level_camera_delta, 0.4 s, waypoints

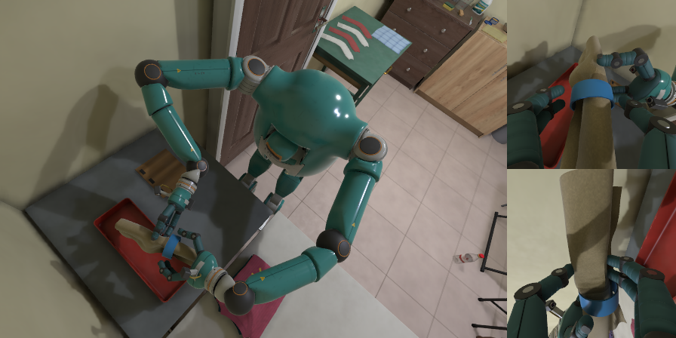R -127 725 156, -36 11 -93, 3 99 11, 43, tips 0 -32 145, 12 28 147, -12 29 147. L -80 728 124, -74 43 51, 37 -38 85, 79, tips 0 49 146, 12 -47 147, -12 -47 147. Base. Camera 924, 17 86 48, 98 -20 0

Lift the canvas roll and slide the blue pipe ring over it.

R500499500500500500485t500535486i500473490m500472490 L509483496500500500502t500500500i500499500m500499500
